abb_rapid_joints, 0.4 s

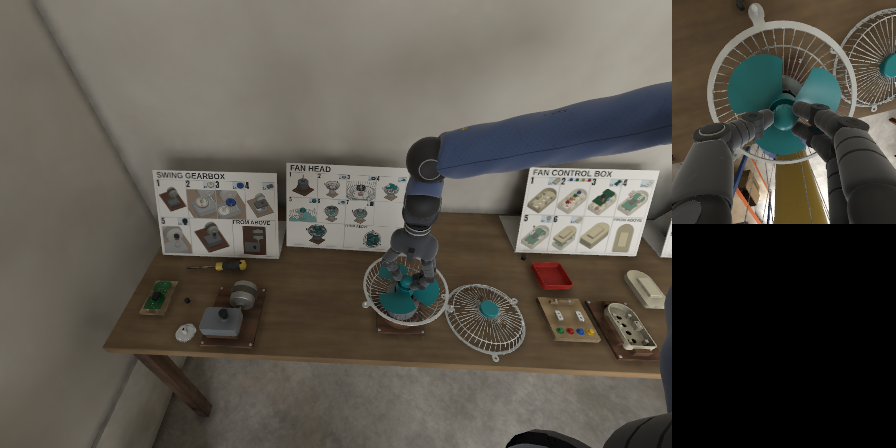R joints 97 54 -118 122 -71 -8 -80, 587 -327 185, -3 -3 -100, -57 -82 4, 22, tips 0 -24 176, 15 20 178, -15 21 178. Torso joints 895. Base. Camera 136 -27 893, 69 -16 -71, -23 -97 0
MoveAbsJ [96.9,54.2,-118.3,122.1,-70.6,-7.9,-79.6], vmax, fine, tool0;
g_MoveTo 22.3;
Set_thumb [0.0,-24.2,176.2];
Set_index [15.2,19.8,177.9];
Set_middle [-15.2,21.3,178.1];
Set_torso [894.6];
Set_base [0.0,0.0,0.0];

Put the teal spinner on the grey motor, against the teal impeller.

MoveAbsJ [94.5,55.1,-115.4,121.2,-71.6,-7.5,-39.6], vmax, fine, tool0;
g_MoveTo 7.4;
Set_thumb [0.0,-3.7,168.4];
Set_index [15.2,3.8,172.0];
Set_middle [-15.2,4.3,172.2];
Set_torso [897.7];
